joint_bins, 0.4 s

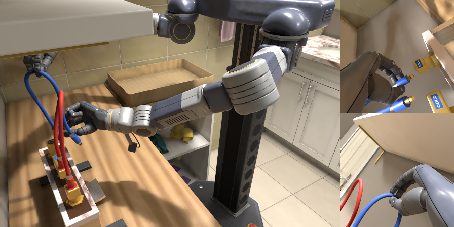R joints 41 98 -91 76 12 14 87, 672 -46 1218, 54 62 -57, 38 43 82, 4, tips 17 39 123, 24 58 126, 7 57 124, -10 43 56, -22 42 51. L joints 16 91 -121 81 -51 -33 70, 652 -70 1028, 98 -15 -11, 14 99 -9, 8, tips 15 -35 124, 24 -58 125, 6 -58 125, -10 -40 59, -21 -40 54. Torso joints 577. Base. Camera 804 583 1432, -55 -66 -50, -77 64 0

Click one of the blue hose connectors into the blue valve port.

136 129 127 126 128 133 129 0 128 128 128 128 128 128 128 128 128 128 128 128 128 128 128 109 122 126 108 126 119 119 0 128 127 128 128 129 128 128 129 128 128 127 126 128 127 126 128 128 128 128
